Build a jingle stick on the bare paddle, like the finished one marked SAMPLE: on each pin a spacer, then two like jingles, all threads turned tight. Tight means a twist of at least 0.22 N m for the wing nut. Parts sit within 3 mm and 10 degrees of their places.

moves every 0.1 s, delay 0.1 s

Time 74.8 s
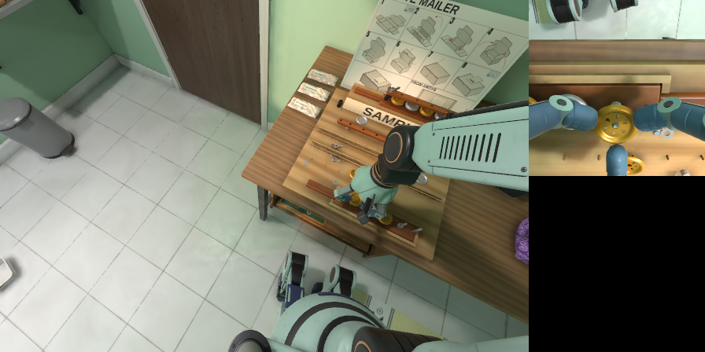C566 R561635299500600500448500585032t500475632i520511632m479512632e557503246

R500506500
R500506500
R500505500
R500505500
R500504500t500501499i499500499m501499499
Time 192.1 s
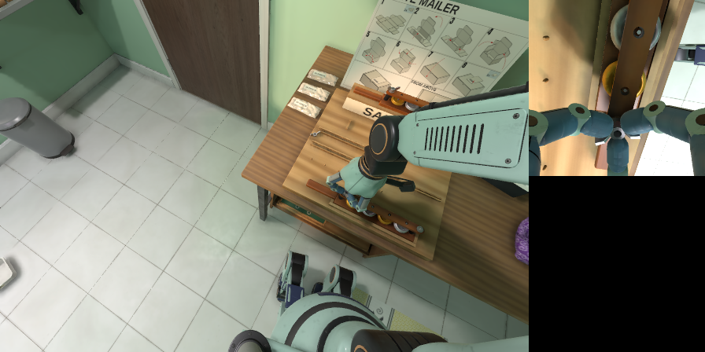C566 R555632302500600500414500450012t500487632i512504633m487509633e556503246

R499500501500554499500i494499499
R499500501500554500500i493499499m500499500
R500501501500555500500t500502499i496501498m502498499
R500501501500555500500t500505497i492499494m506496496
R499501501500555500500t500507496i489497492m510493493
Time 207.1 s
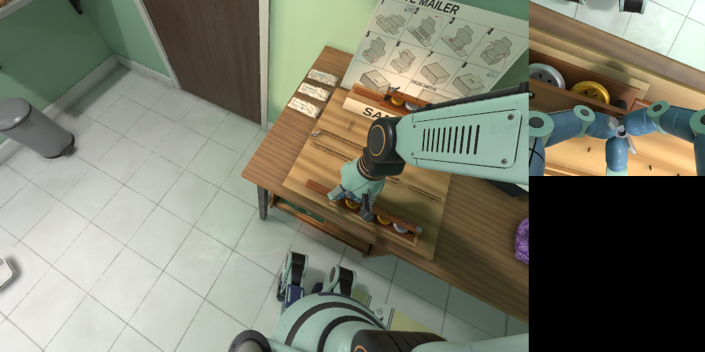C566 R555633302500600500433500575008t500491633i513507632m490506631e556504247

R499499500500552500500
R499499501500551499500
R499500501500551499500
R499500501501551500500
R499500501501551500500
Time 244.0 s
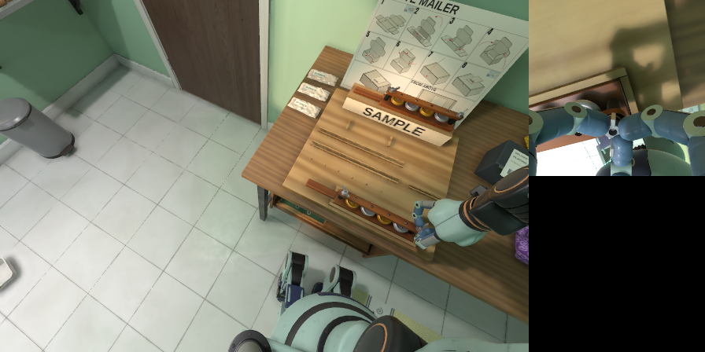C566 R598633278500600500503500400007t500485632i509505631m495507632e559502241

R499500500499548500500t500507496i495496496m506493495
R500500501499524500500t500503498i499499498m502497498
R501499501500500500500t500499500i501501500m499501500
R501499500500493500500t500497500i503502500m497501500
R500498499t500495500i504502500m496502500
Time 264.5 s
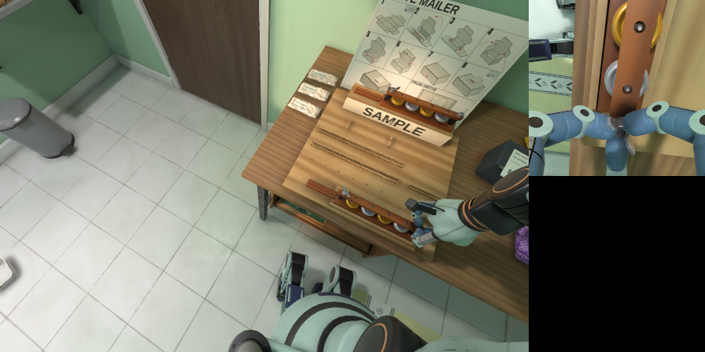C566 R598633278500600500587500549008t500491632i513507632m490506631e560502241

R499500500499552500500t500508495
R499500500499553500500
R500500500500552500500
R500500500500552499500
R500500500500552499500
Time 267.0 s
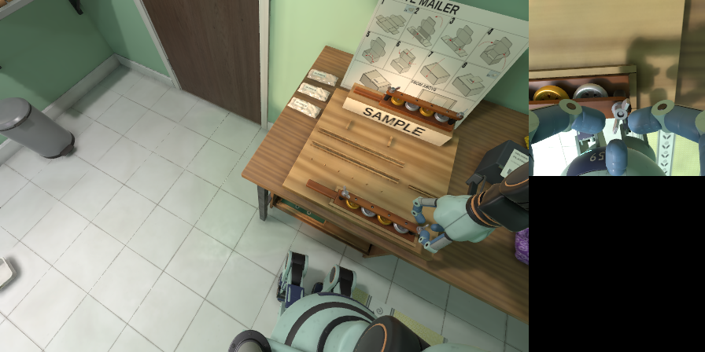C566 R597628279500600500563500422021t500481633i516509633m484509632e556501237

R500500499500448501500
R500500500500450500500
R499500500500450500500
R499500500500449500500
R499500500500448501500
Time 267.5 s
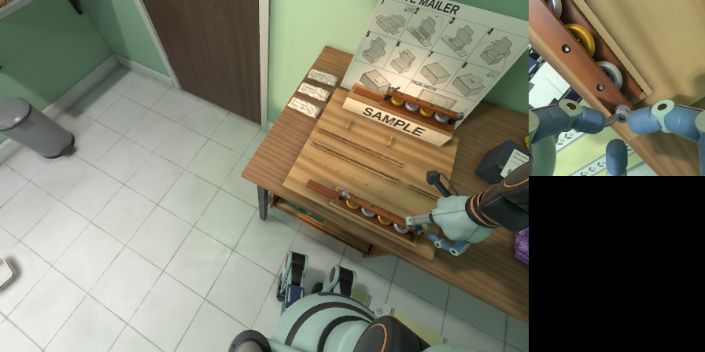C566 R597628279500600500600500509021t500481633i516509633m484509632e556501236

R499500500500449501500
R500500499500450500500
R499500499500449500500
R499500500500448501500
R499500500500448501500
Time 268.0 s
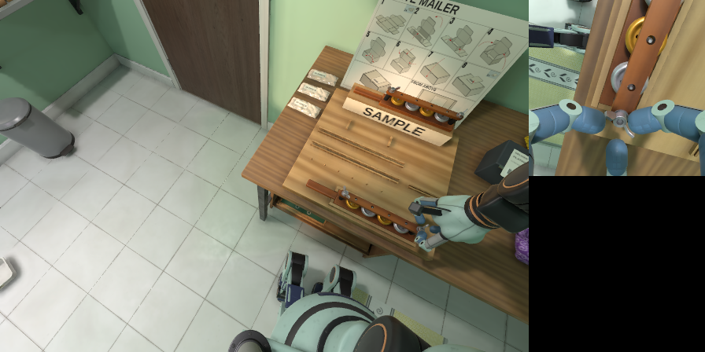C566 R596628279500600500547500588021t500481633i516509633m484509632e555501236

R499500500500449500500
R499500500500449500500
R499500499500450500500
R500501499500450500500
R500500500500451501500
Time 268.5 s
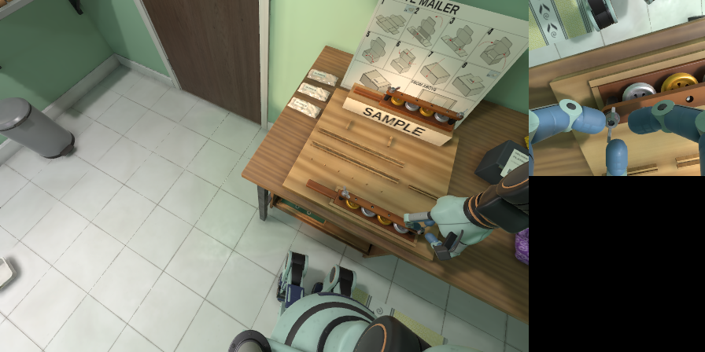C566 R596628278500600500454500589021t500481633i516509633m484509632e555501236

R499500500500470501500
R499500500500491500500
R500500500
R500500500500500500500
hold
R500501500500501500500
R501507500500506500500
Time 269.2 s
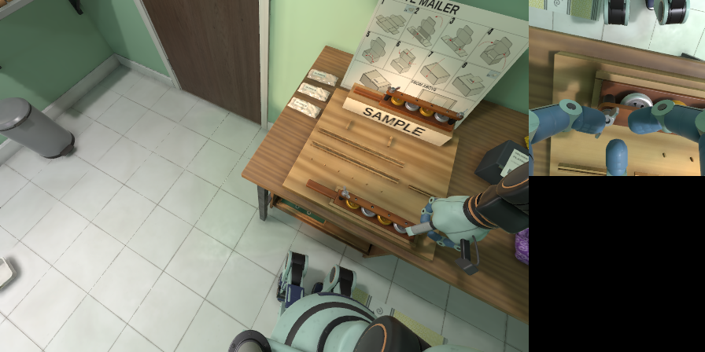C566 R595628278500600500432500573021t500481633i516509633m484509632e555501236

R501512500500510500500
R500511500500507500500
R500508500500504500500
R500504501500510500500
R500501502500519499500
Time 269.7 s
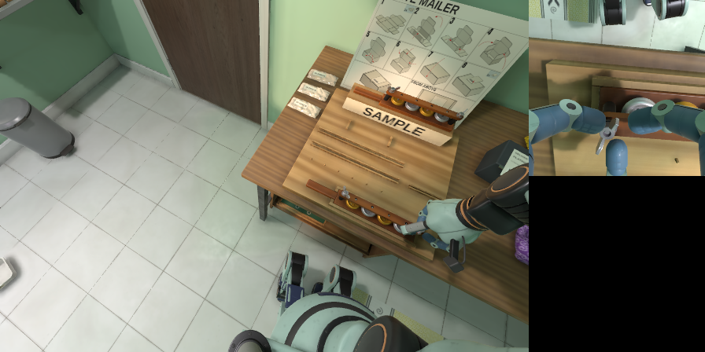C566 R596633278499600500442500582021t500481633i516509633m484509632e558502240

R500500502500524499500
R500500502500525500500
R500500502500524500500
R501500502500524500500
R501500502500524500500
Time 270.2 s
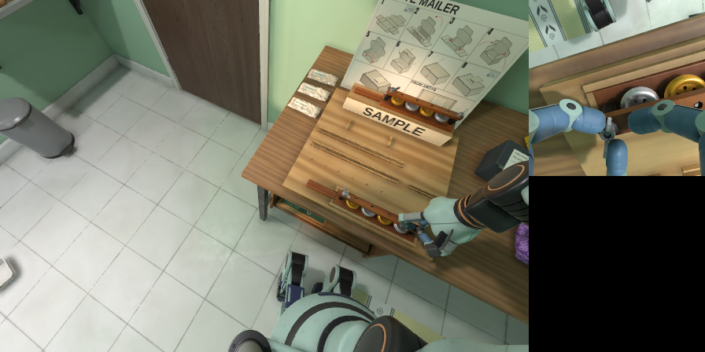C566 R596633279500600500479500598021t500481633i516509633m484509632e559502240

R501500501500524500500
R501500501500524500500t500501499m498499500
R501500501500525500500
R501500501500525500500
R502500501500524500500m497498501
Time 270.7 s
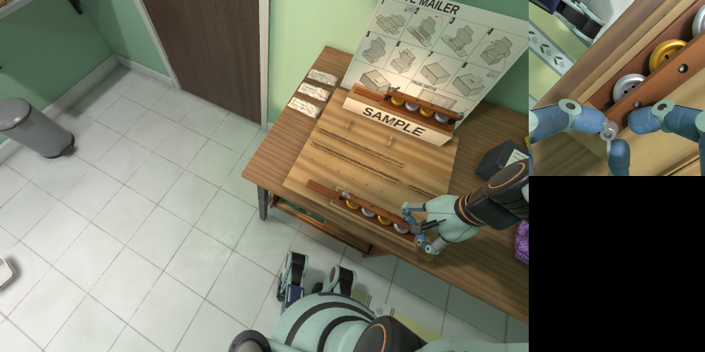C566 R596633280500600500526500597021t500481633i516509633m485511632e559502241

R502500501500524500500t500502499
R502500501500524499500m496497501
R502500501500525499500
R502500501500525500500
R502500500500525500500m496497501
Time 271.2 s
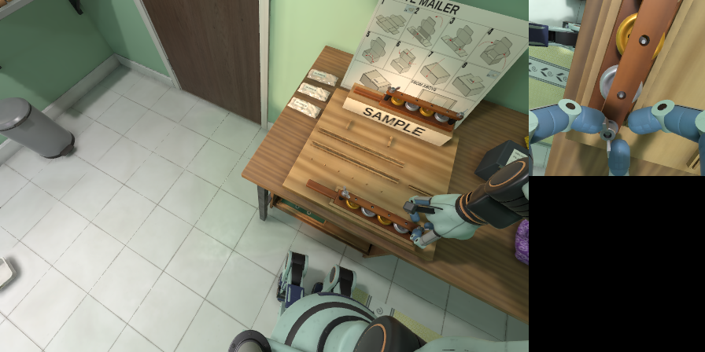C566 R597633281500600500566500575021t500481633i516509633m485510632e560502241

R502500500500524500500t500503499m496496501
R502500500501524500500m495496501
R502500499500525500500
R502500499500525500500m495496501
R502500499500525500500
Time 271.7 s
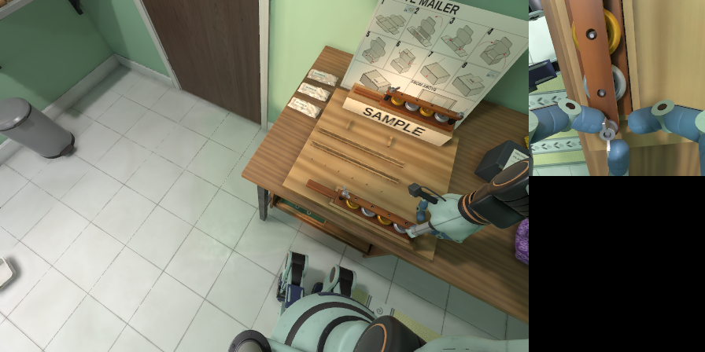C566 R598633281500600500595500532021t500480633i516509633m485510632e560503242

R502500499500525499500t500504498m495495501
R502500499500524499500m494495501
R501500499500518500500
R501500499500511500500m494494501
R501500499500509500500t500505498m493494501
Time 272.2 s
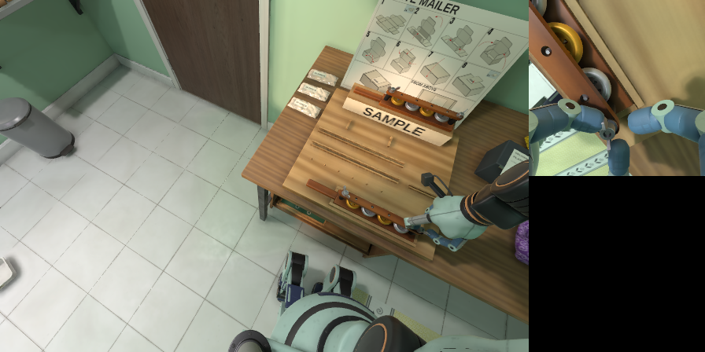C566 R599633281500600500600500495022t500480633i516509633m485511633e560503242

R500500499500509500500
R500500499500509500500t500506497
R500500499500509500500m492493501
R500500499500509500500
R501500499500509500500
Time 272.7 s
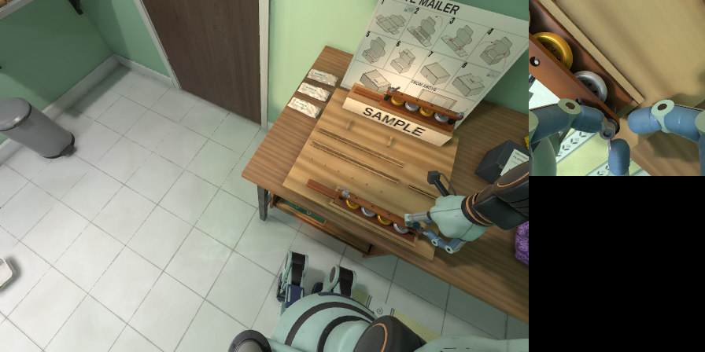C566 R599633280500600500598500478021t500480633i516509633m485510633e560503242

R501500499500509500500t500506496m492493500
R500500499500509500500t500507496m491492500
R500500499500509499500
R501500499500509499500
R501500499500509500500t500507496
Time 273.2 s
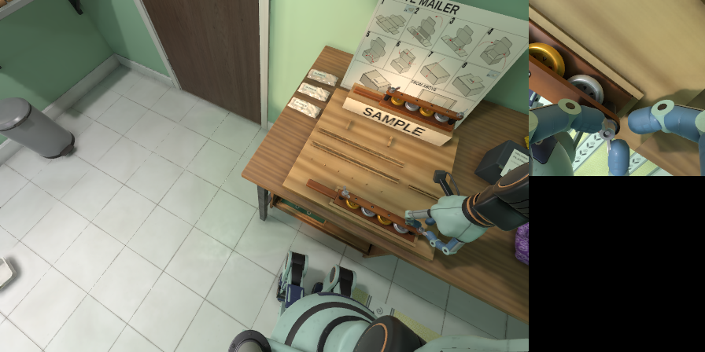C566 R600633280500600500594500465021t500480633i516509633m485510632e560503242

R500500499500509500500m490491501
R500500499500510500500t500508496
R500500500500498500500
hold
Rt500508496
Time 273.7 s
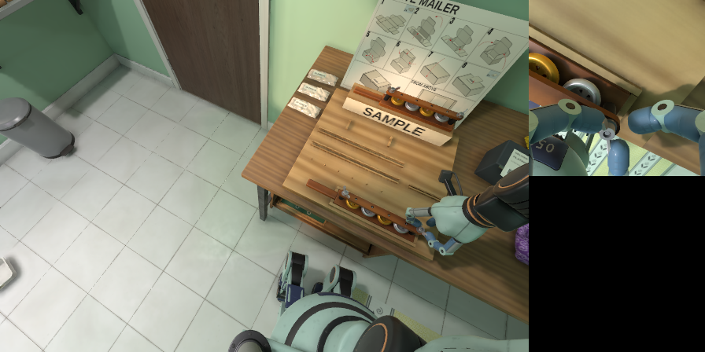C566 R600633280500600500591500459021t500481633i516509633m484510633e560503242

Rm491491500
hold
R500500499500499500500
R500500500500490500500
R499500501500481500500
R498500501500476500500t500507496
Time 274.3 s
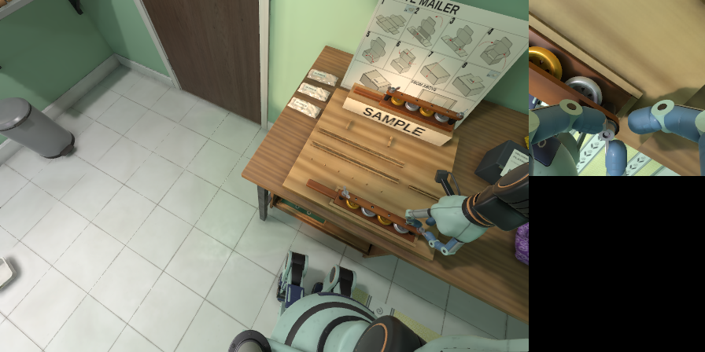C566 R600633280500600500594500466021t500482633i516509633m483508632e560503242

R498500500500476500500t500506496
R498500500500476501500
R498500500500476501500t500504497m495494500
R499500500500475500500t500503498m498497501
R498500500501475500500m499499501
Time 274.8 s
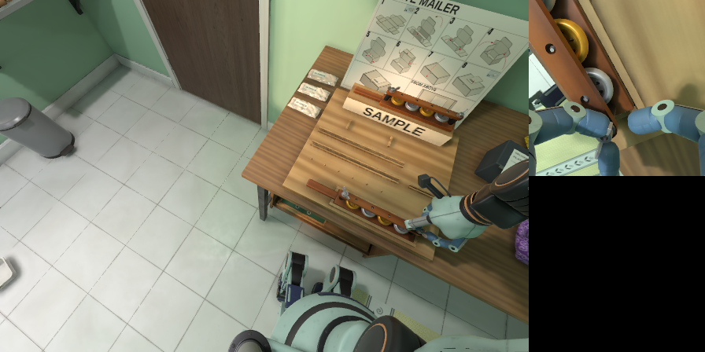C566 R599633281500600500599500516021t500485631i516509633m478503632e560503242

R498500500501475500500t500501499m501501501
R499497500500478500500m504504500
R500489500500486500500t500499501m506505500
R501480500t500491502i506503500m499508499
R501475501t500482504i516509506m487512505
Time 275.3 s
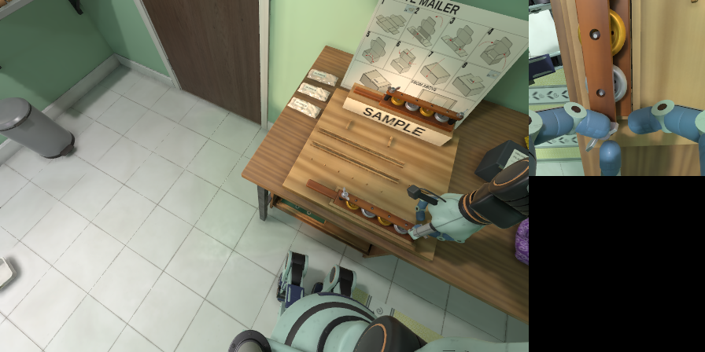C566 R598630281500600500587500550020t500485631i516509633m482507633e557501238

R502472504t500480508i516509507m486511507
R506469511t500487506m490507505
R510469518
R514473526
R516478530t500499500
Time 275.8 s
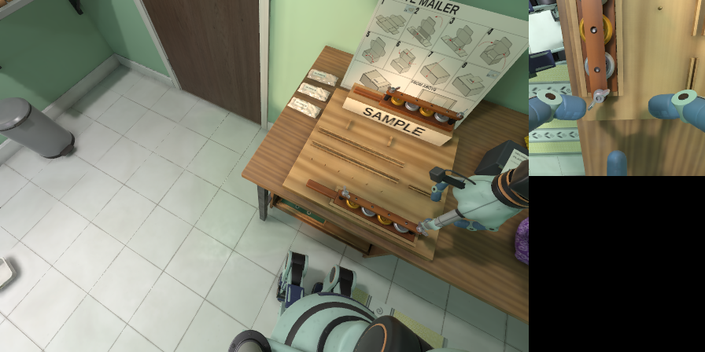C566 R600615286500600501587499550058t500464639i532519640m468518639e553500234

R516484529
R513490524
R507496513500500500500t500499501
R502499504
hold
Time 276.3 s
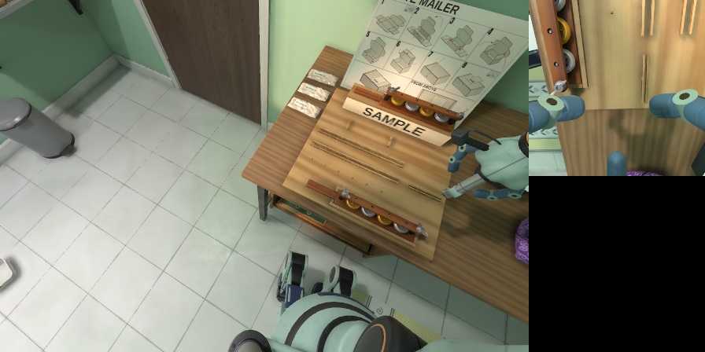C566 R607607298500600500587500549059t500462639i533519640m468519639e559502240

hold
hold
hold
hold
hold
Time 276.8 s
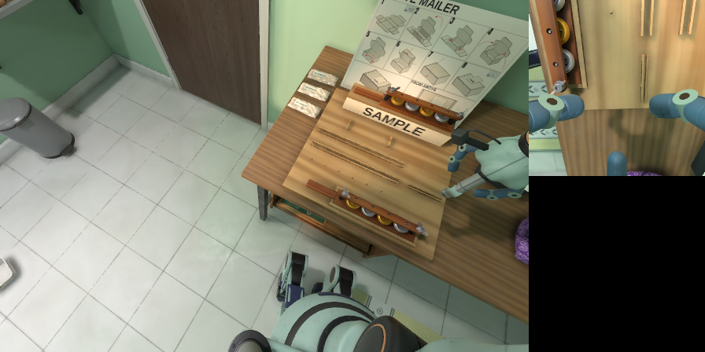C566 R607607298500600500587500549059t500462640i533519640m468519639e559502240

hold
hold
hold
hold
hold
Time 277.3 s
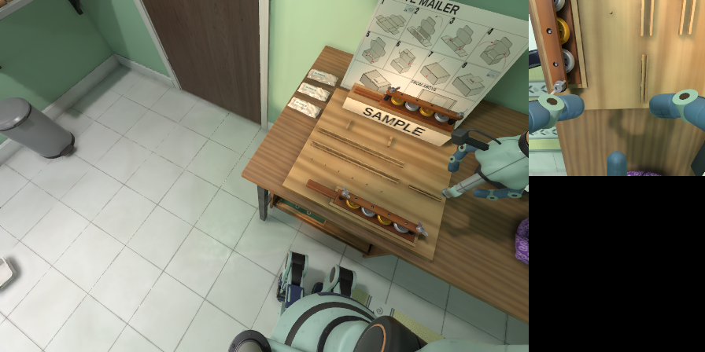C566 R607607298500600500587500549059t500462640i533519640m468519639e559502240

done
